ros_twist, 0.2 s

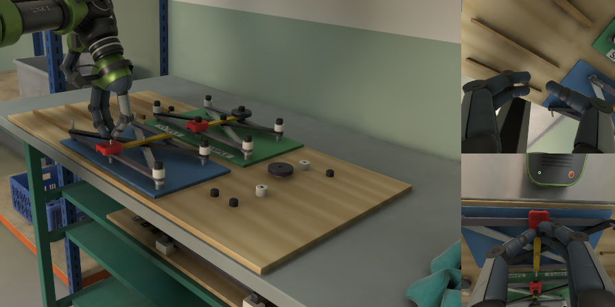R 339 -182 89, -1 6 -100, -13 99 6, 4, tips 0 -11 144, 12 10 146, -12 10 146. L 439 87 107, 0 0 -100, 41 -91 0, 21, tips 0 20 129, 12 -19 131, -12 -19 131. Base. Camera -161 -1029 429, 65 66 -37, 72 -69 4

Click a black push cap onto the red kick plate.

right_twist: {linear: {x: -0.002, y: -0.004, z: -0.012}, angular: {x: 0.00, y: 0.00, z: 0.00}}
right_gripper: {position: 0.000}
right_thumb: {thumb_x: 0.000, thumb_y: 0.000, thumb_z: 0.000}
right_index: {index_x: 0.000, index_y: 0.000, index_z: 0.000}
right_middle: {middle_x: 0.000, middle_y: 0.000, middle_z: 0.000}
left_twist: {linear: {x: 0.000, y: 0.000, z: 0.000}, angular: {x: 0.00, y: 0.00, z: 0.00}}
left_gripper: {position: 0.021}
left_thumb: {thumb_x: 0.000, thumb_y: 0.000, thumb_z: 0.000}
left_index: {index_x: 0.000, index_y: 0.000, index_z: 0.000}
left_middle: {middle_x: 0.000, middle_y: 0.000, middle_z: 0.000}
cmd_vel: {linear: {x: 0.000, y: 0.000}, angular: {z: 0.00}}
